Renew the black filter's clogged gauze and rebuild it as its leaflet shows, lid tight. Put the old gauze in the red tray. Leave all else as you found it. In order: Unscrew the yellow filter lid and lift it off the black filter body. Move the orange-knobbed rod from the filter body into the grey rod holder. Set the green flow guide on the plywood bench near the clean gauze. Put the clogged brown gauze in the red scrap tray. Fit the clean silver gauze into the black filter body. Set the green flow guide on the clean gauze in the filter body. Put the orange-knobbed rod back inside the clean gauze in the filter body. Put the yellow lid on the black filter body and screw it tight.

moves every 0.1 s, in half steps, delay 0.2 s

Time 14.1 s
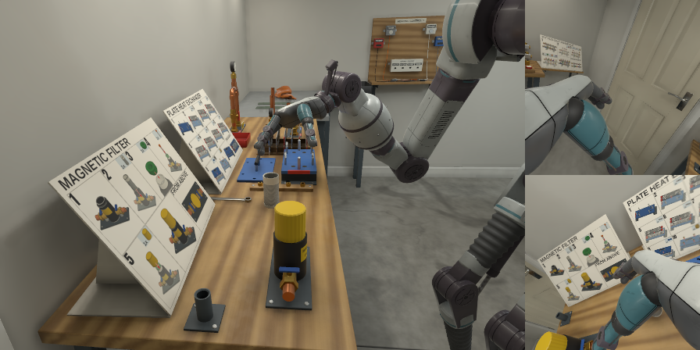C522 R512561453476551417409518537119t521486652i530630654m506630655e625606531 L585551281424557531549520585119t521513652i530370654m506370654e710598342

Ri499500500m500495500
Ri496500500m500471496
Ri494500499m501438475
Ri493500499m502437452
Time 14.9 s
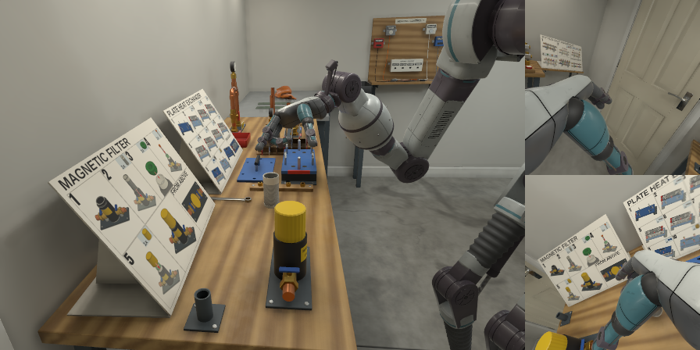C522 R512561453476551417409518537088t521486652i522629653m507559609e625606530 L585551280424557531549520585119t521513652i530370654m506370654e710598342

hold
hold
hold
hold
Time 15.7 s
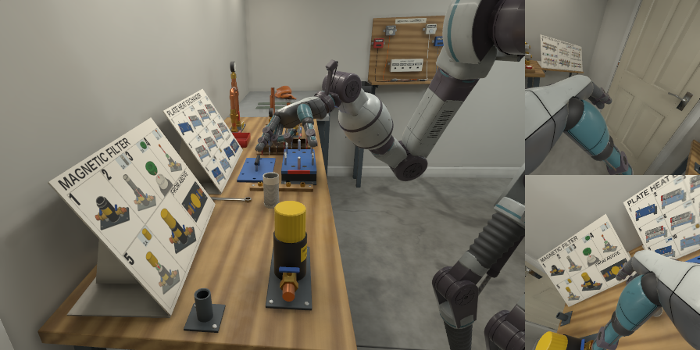C522 R512561453476551417409518537085t521486652i522630653m509554593e625605533 L585551280424557531549520585119t521513652i530370654m506370654e710598342

Re481460572
Re481458572
R500500500e482454569
Re479452566
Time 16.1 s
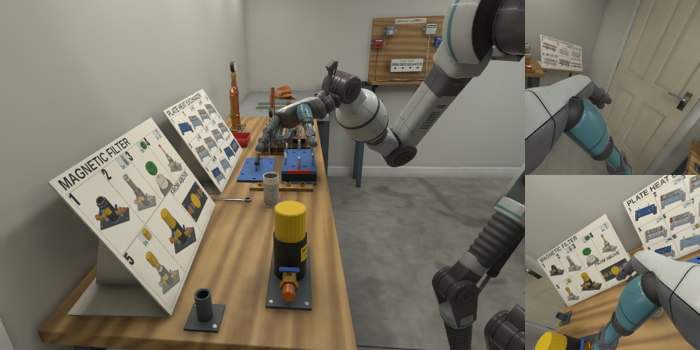C522 R512561453476551417409518537085t521486652i522629653m509554593e620595552 L585551280424557531549520585119t521513652i530370654m506370654e710598342

Re480450563
Re477450560
Re478446557
Re478448554
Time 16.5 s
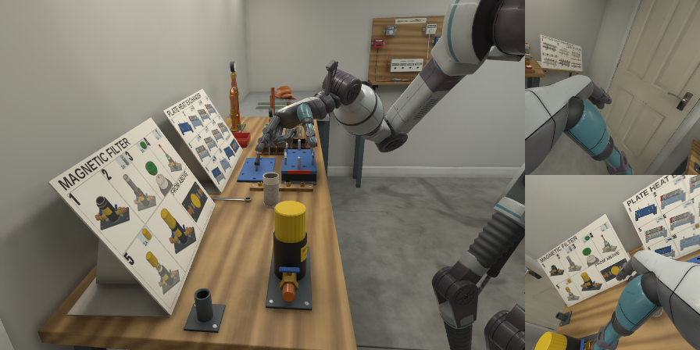C522 R512561453476551417409518537085t521486652i522629653m509554593e617588561 L585551280424557531549520585119t521513652i530370654m506370654e710598342

R501500502
hold
hold
hold
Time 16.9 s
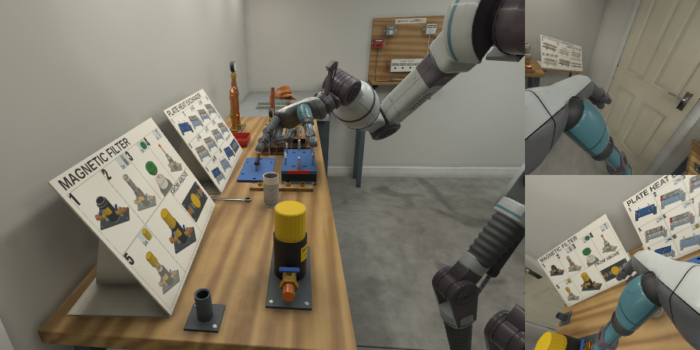C522 R512561453476551417409518537085t521486652i522629653m509554593e613578571 L585551280424557531549520585119t521513652i530370654m506370654e710598342

hold
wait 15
Rt500501500i500495501 L483500508494516492500t500499500i500501500m500501500
Rt500504501i500489502 L463498518487536482500t500496501i500504501m500504500e496458418
Rt500507502i500487502 L442498529478554474500t500493501i500507501m500508500e457448390
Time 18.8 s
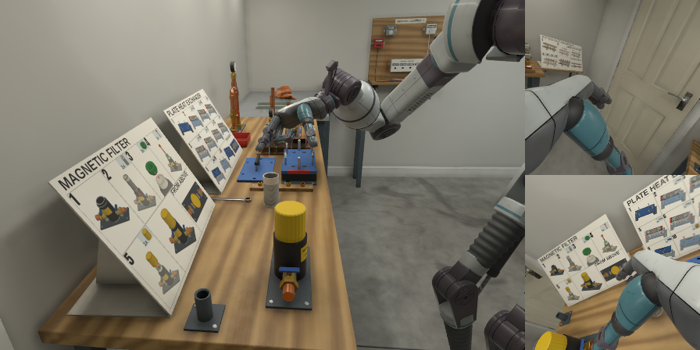C522 R512561453476551417409518537085t521486652i522629653m509554593e613579571 L585551281424557532550520584119t521513652i530370654m506370654e710598342

Rt500509501i500487501 L428498537473566468500t500491501i500509501m500510500e438430371
Rt500511500i500489500 L421498544468574467500t500490500i500510500m500511500e439406358
Rt500511500i500489500 L423496550463576470500t500490500i500510500m500511500e437388360
Rt500510500i500489500 L428498554460574477500t500498500i500500499m500501500e430394380
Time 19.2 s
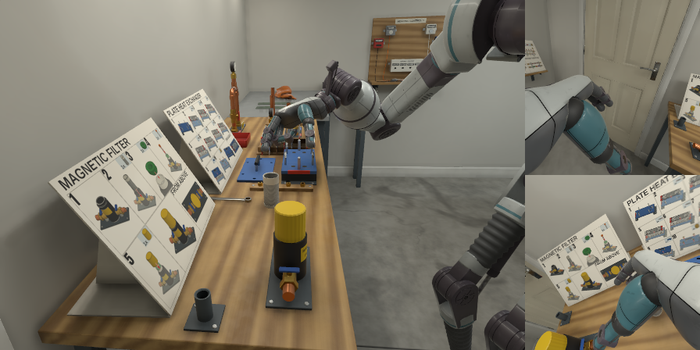C522 R512561453476551417409518537068t522495654i522613655m509554593e613579571 L574551288453576546582518554105t522505653i530380655m506379654e704588322

Rt500510500i500489500 L432498556458572484500t500486501i500508501m500505500e421404404
Rt500511500i500489500 L436500558460570490500t500496500i500502500m500502500e413420430
Rt500510500i500489500 L440500560464568495500t500497500m500501500e407438452
Rt500510500i501489500 L440500563464568499500t500486500i500510500m500506500e407444462
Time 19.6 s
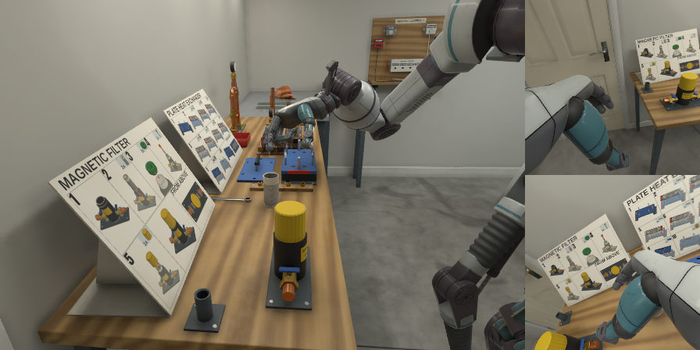C522 R512561453476551417409518537048t522508653i522599655m509554593e613579571 L561552298489593536599511501086t522494654i530388655m506386654e689567297

Rt499510500i500495500 L439502568465574504500t500501500i500500499m500502500e398458477
Rt500510500i501495500 L439502576469580508500t500497500i500502500m500502500
R500500500t500510500i500497500 L437504582476586511500t500509499i500495500
Rt500502499i500495499 L436504585482588509500i500498500
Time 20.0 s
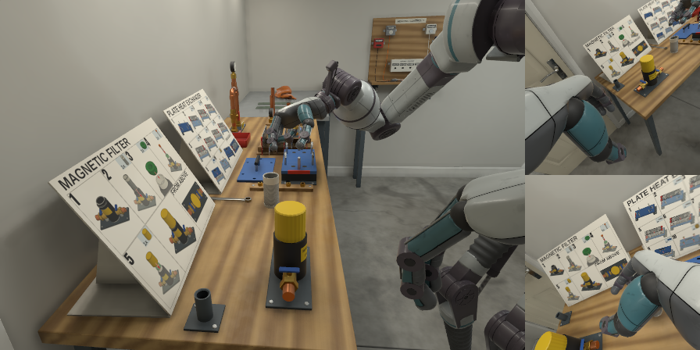C522 R512561453476551417409518537031t521520653i522589655m509554593e613579571 L549553310502599512586504450076t522488654i530393655m506391654e670554288

Rt501514497i502483496m500500497 L439504588491590504500
Rt500501500i500501500m499500500 L440504593497594502500
Ri499504501 L442504596501594502500e370456533
Rt500498501i499509502m500500502 L445504596501592502500e385422516
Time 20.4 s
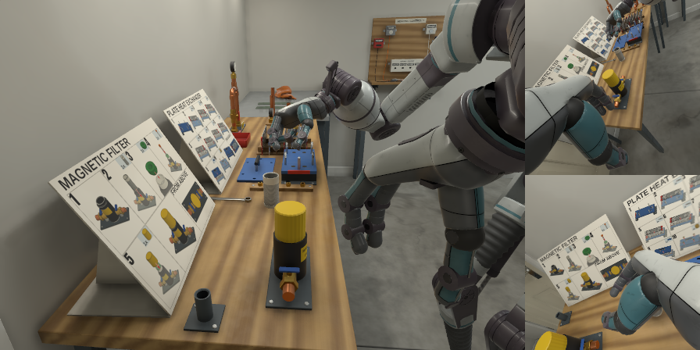C522 R512561453476551417409518537014t522531652i524577653m509554591e613579571 L536554328501600500539500408084t521494653i530390655m506390654e643553293

L451502594500592500500e388404517
Rt500501500 L454506599500594500500e383402530
L457504602500592500500e384400542
L460506603500590500500e388400554
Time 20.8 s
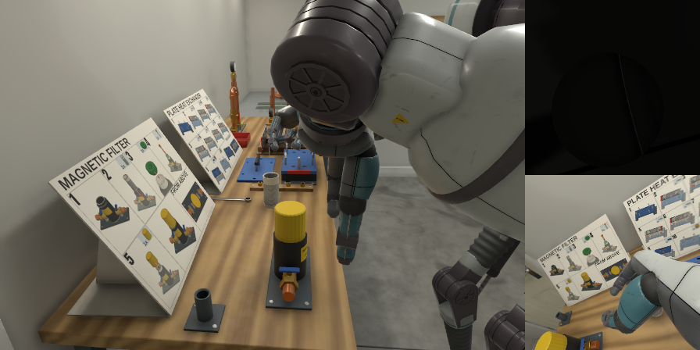C522 R512561453476551417409518537019t522530653i523585655m509554593e613579571 L524555350500600500464500407084t521494653i530390655m506390654e610535301

Re499492506 L465504604500590500500e393398568
L469506606500592500500e397396580
L472504609500592500500e403396590
L476508605500588500500e413406598
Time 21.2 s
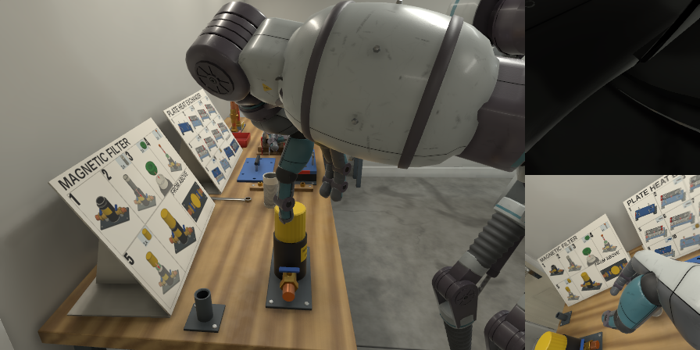C522 R512561453476551417409518537020t521530653i523585655m509554593e613578572 L516556372500600500414500449084t521495653i530390655m506390654e588514314

L482504589500574500500e435420586
L488502564501554502500e455438566
L494502532501528502500e478468534
L499498508501510502500
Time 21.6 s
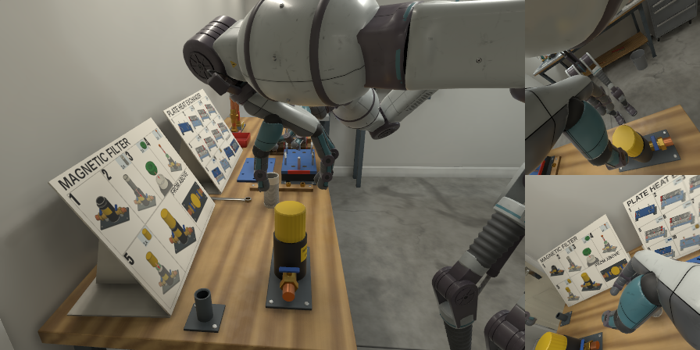C522 R512561453476551417409518537020t521530653i523585655m509554593e613578571 L512557389501600500400501496084t521495653i530390655m506390654e575500329

hold
hold
L498514491t500498500i500502500m500502500e500490497
L498530484t500495500m500501500e502480496
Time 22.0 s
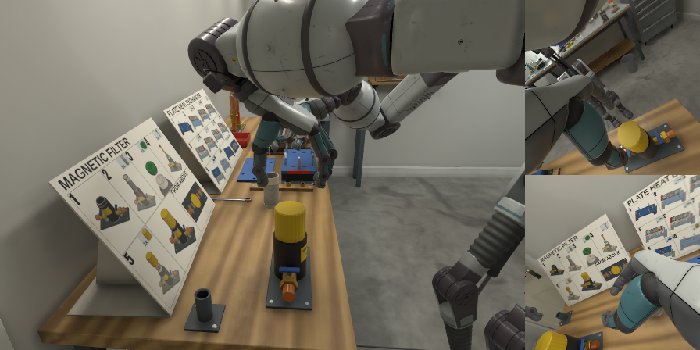C522 R512561453476551417409518537020t521530653i523585655m509554593e613578572 L512557391500600500400500504084t521495653i530390655m506390654e573496333

L498544477t500498500i500501500m500501500e502474496
L498550477i500501500e500472500
L501554484e498480504
L500546493e496496505
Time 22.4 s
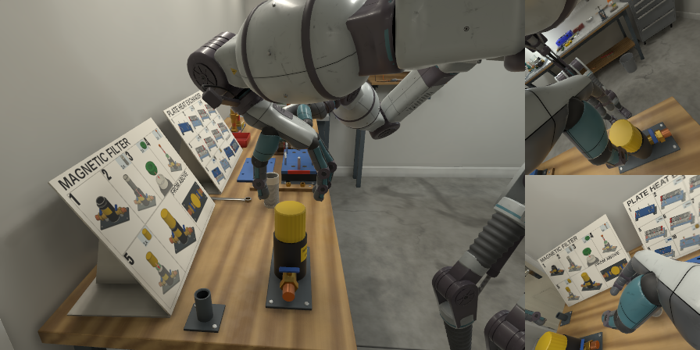C522 R512561453476551417409518537020t521530653i523585655m509554593e613578572 L512564388500600500400500504080t522492653i530391655m506391655e573492333

L500536500e496508505
L500528500
hold
hold
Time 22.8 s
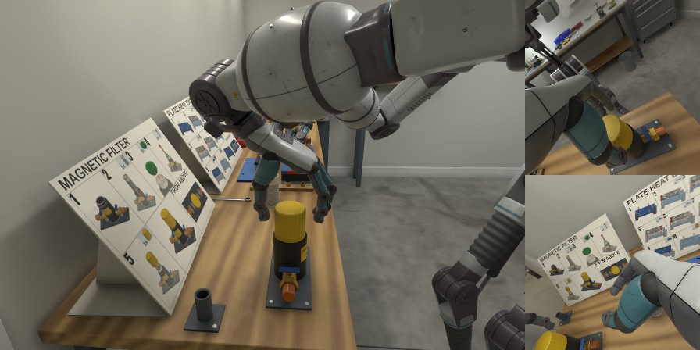C522 R512561453476551417409518537020t521530653i523585655m509554593e613578572 L512573386500600500400500504080t522492653i530392655m506391655e572491333

hold
hold
Lt500498500i500502500m500502500
Lt500494500i500505500m500505500
Lt500491500i500508500m500508500
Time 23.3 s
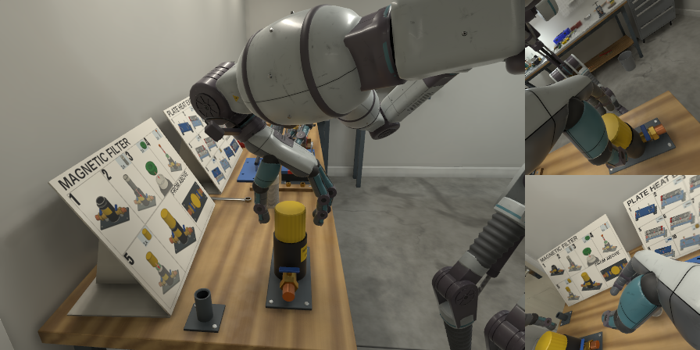C522 R512561453476551417409518537020t521530653i523585655m509554593e612578572 L512574386500600500400500504080t522492653i530392655m506391655e572492334

Lt500489500i500510500m500510500
Lt500489500i500511500m500511500
Lt500490500i500511500m500511500
Lt500503500i500510500m500511500
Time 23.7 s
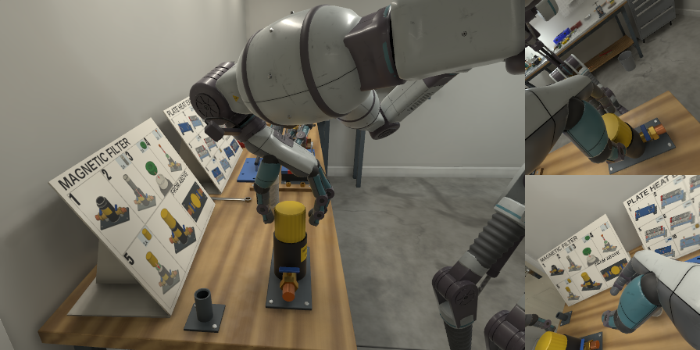C522 R512561453476551417409518537020t521530653i523585655m509554593e612578572 L512574386500600500400500504060t522482653i530402655m506401655e572492334

Lt500494499i500502499m500500499
Lt501479497i500509498m500503498
Lt503463492i500517496m500507497
Lt503463490i500519495m500510497
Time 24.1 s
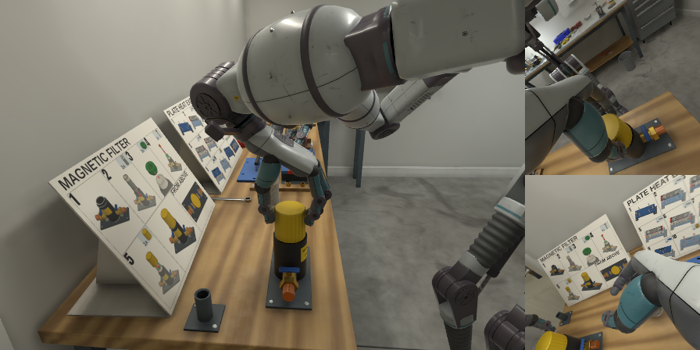C522 R512561453476551417409518537020t521530653i523585655m509554593e613578572 L512574386500600500400500504051t522480653i530410654m506407654e572492334

Lt503461489i499524494m500515496
L503500500
hold
Lt503461489
L501500502500498500500
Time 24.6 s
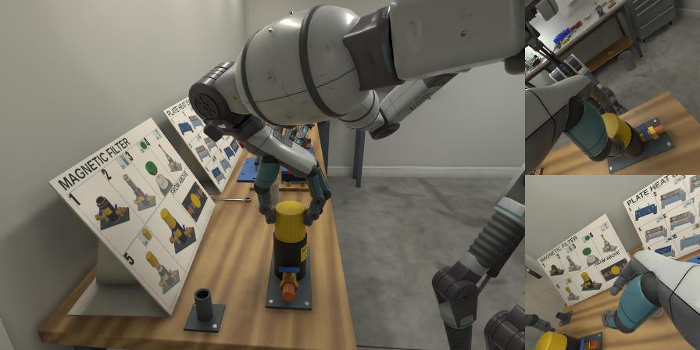C522 R512561453476551417409518537020t521530653i523585655m509554593e612578572 L511574386500600500400500504048t522477653i530410654m505407654e572492334

L502500499500492500500
L502500499500484500500t503462489i500523494
L500500500499470498500
L501500502500454500500t505463490i499521494e512508479
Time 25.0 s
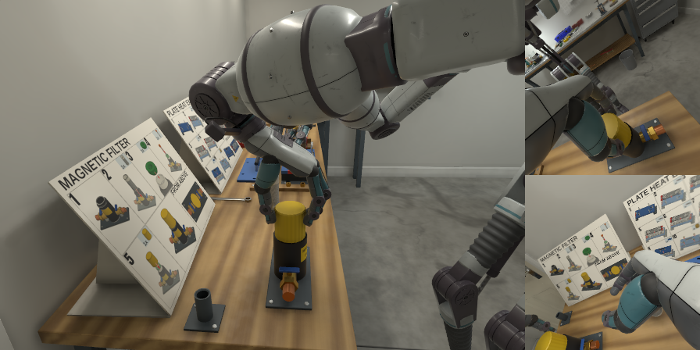C522 R512561453476551417409518537020t521530653i523585655m509554593e612578572 L511574386500600500400500501048t520478653i530411654m505407654e572492333

L501500502500436500500
L501500502501422502500t508465491i499520495m500515497e533508448
L501500502501404502500t509465491e547506430
L501500502501392502500e562502416
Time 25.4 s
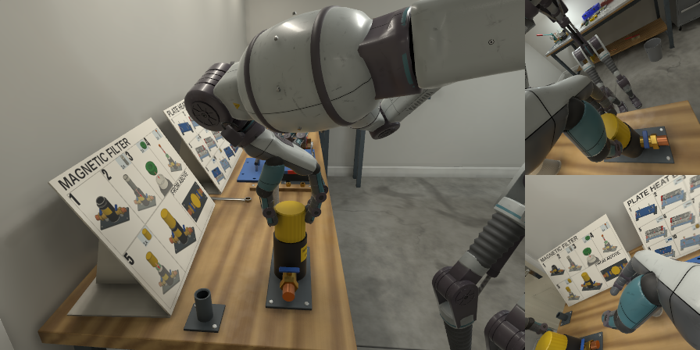C522 R512561453476551417409518537020t521530653i523585655m509554593e613578572 L512574386500600499406500466048t518477653i530411654m506407654e575494329

L500502500503386500500t505466491m501514496e573498408
L499502498503384500500
L498502497501386502500e581480414
L496502495501390502500e576460428
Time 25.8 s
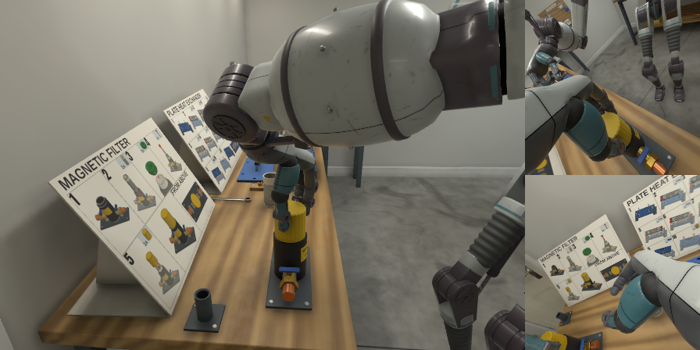C522 R512561453476551417409518537020t521530653i523585655m509554593e613578572 L513574387501600499454500411048t523477653i531410654m506407654e586494314

L496502495501404502500
L496502495500416503500e548438467
L495502494500426503500t502466491i498523494
L497502492500440503500e514420502
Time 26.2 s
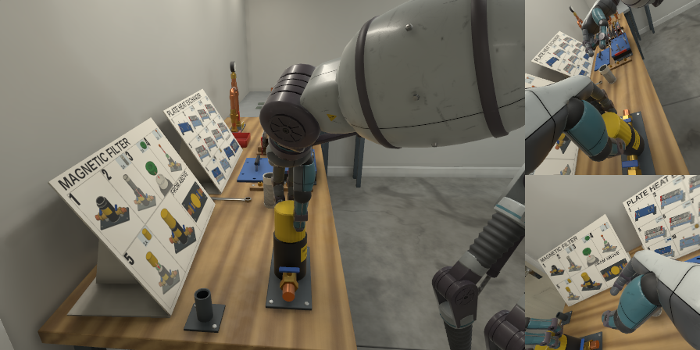C522 R513561453476551417409518537020t521530653i523585655m509554593e612578572 L513574388501600500525500403048t523476653i531409655m506407654e600487300

L497502492500456503500e506430508
L496502491498468501500e498434517
L497502490498472501500
L496502491498472501500
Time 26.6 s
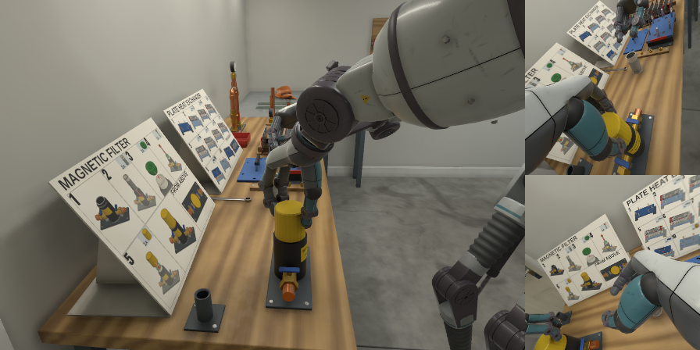C522 R513561453476551417409518537020t521530653i523585655m509554593e613578572 L512574389500600501560501420048t524476653i530409654m506407654e603473300

L497502490497470500500t499465490i499525493
L497502490497470500500
L497502490497470500500e484428549
L500502490497468500500e498480511
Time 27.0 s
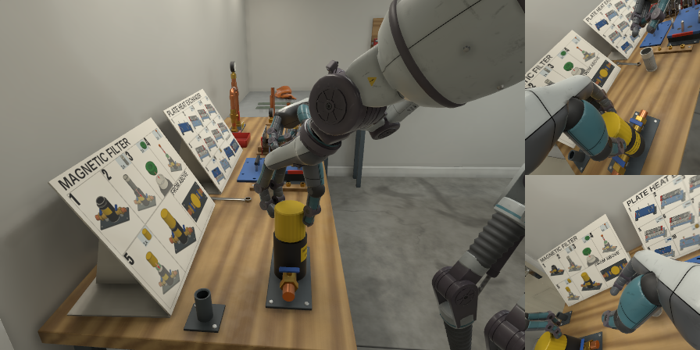C522 R512561453476551417409518537020t521530653i523585655m509554593e613578572 L512574389500600501575500434048t525476653i530409654m506407654e601459306

L499502488497464500500e513534470
L499502488498462501500e518570451
L499502488498460501500e515574456
L497502490498460501500e511570464
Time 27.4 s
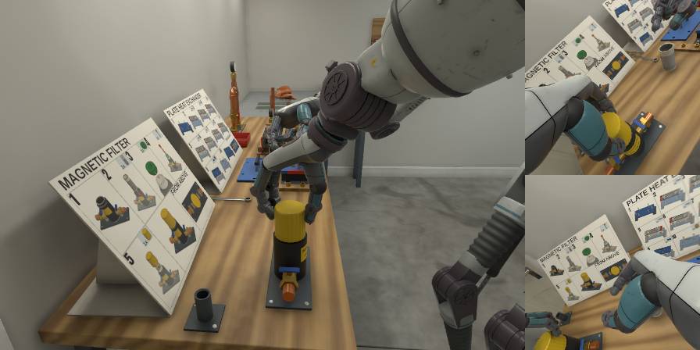C522 R512561453476551417409518537020t521530653i523585655m509554593e613578572 L512574389500600500588500453048t524476653i530409654m506407654e600454309

L497502490497456500500t499464490i500526493m501516496
L498502487499438498500
L496502488497418500500e467524522
L497502490497402500500e450518540
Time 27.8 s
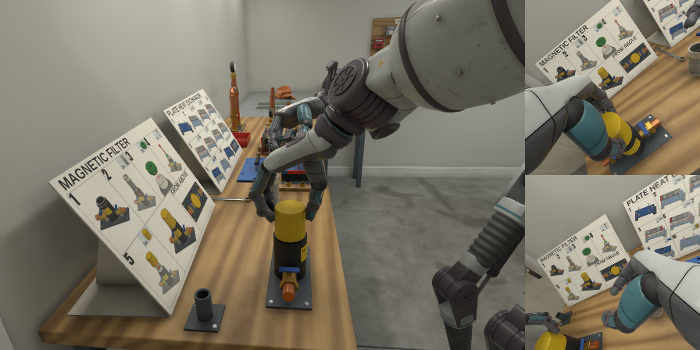C522 R512561453476551417409518537020t521530653i523585655m509554593e613578572 L512574389500600501598500481048t524476653i531409654m506406654e602467302

L496502488497392500500e434510562
L498502487497386500500e426512575
L499502488496386498500t498464490i498524494m500515496e427516580
L500502487496386498500e431522582
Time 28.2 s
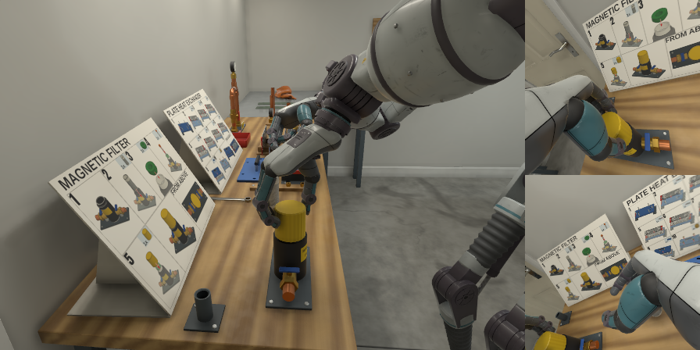C522 R512561453476551417409518537020t521530653i523585655m509554593e613578572 L510573389500600502587499549048t524477653i532410654m507407654e593472310

L503502488496386498500e438516581
L504502489498398497500i498522495m500513497e450518570
L504502492498418497500e464520552
L504502492498446497500t498464490i498521495m500512497e478518531
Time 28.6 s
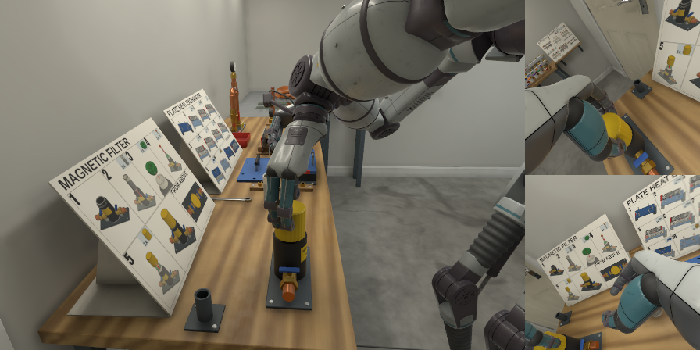C522 R512561453476551417409518537020t521530653i523585655m509554593e613578571 L510573388499600501525499597048t524478653i531411654m507408654e579475325

L505502494e491514512
Lt498465491i499520495e498506501
L506502495499500498500
Lt499468492i499518495m500511497
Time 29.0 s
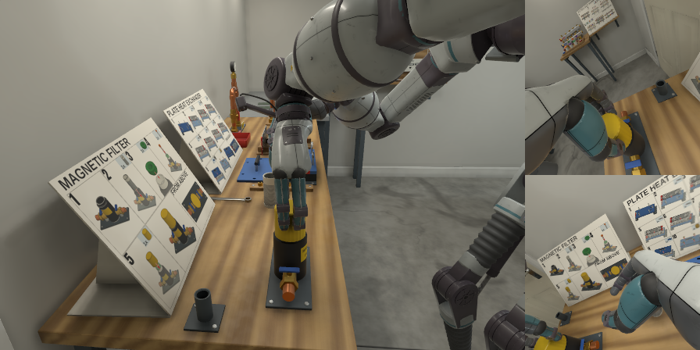C522 R512561453476551417409518537020t521530653i523585655m509554593e613578572 L510573387499600501494499600048t522478653i530411654m506408654e574479333

L505502496499498498500t499484498i499509499m500505499
L502502499t500501500i499500500m500501500
L500502500i500499500m500499500
hold
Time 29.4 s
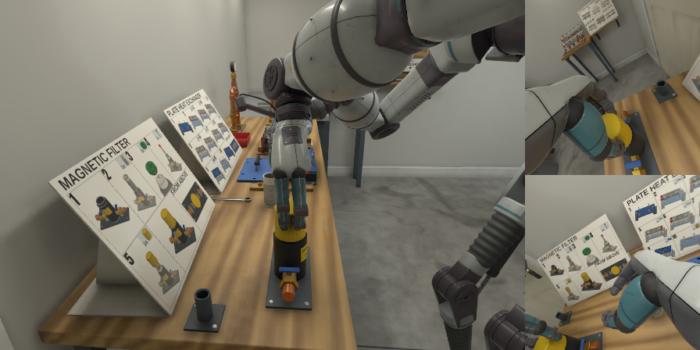C522 R512561453476551417409518537020t521530653i523585655m509554593e613578572 L509573387500600500493500600050t522480654i530411655m506408655e574479333

L500502500500506500500t500499500i500499500m500499500
L500502500500512500500t500501500i500499500m500498500
L502500499500526500500t500504500i500494500m500494500
L501500502500546500500t499507500i500489500m500491500
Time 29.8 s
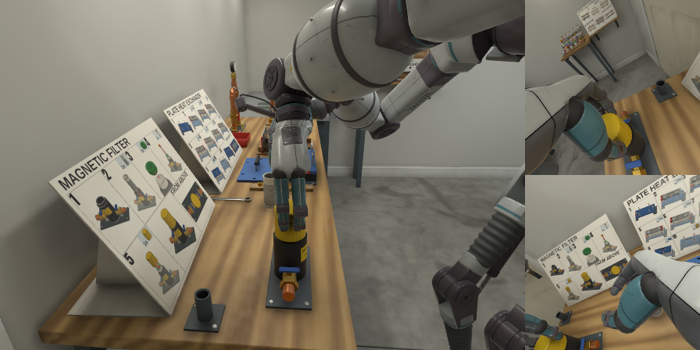C522 R512561453476551417409518537020t521530653i523585655m509554593e613578572 L510574387500600500495500600053t523481653i530409655m506406655e574479333

L501500502500572500500t499507500i499489500m500491500e528472461
L501500502501596502500t499503500i499494500m500496500e544460445
L504498499501612502500
L506498501503618500500e571476414
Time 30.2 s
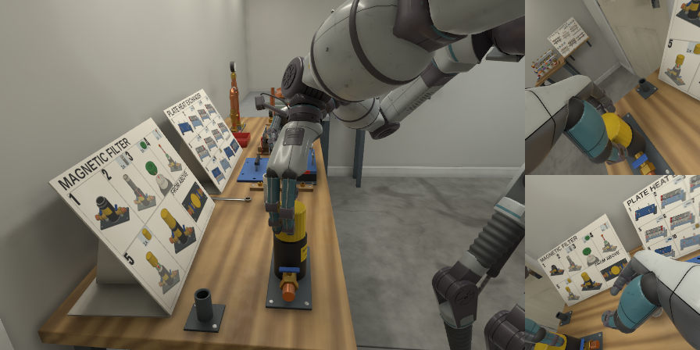C522 R512561453476551417409518537020t521530653i523585655m509554593e613578572 L510574388501600500534500594070t522488654i530398655m506397655e577476329

L507500500503620500500t500499500e580480410
L504498499503618500500
L504496499504610502500e574488429
L503500498504596502500
